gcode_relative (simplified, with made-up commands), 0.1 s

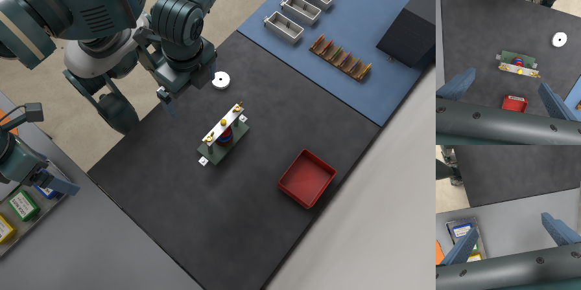R 322 -364 290, 23 12 -97, 97 6 24, 110. L 412 -62 299, 0 0 -100, 0 100 0, 110. Base. Camera 677 -271 864, -24 26 -94, 76 65 -2

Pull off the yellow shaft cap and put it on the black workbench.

T1 G91 G1 X6.7 Y2.8 Z-5.2 A2.1 B0.1 C-7.1 S110.0
